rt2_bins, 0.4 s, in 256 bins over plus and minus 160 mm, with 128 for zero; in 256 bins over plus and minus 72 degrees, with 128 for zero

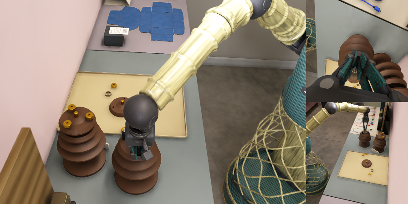R 928 -60 1035, -10 -20 -98, 89 -46 1, 13. Base. Camera 1189 420 1765, -39 -62 -69, -87 49 5

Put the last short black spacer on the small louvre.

0 128 128 127 128 129 128 200 128 128 128
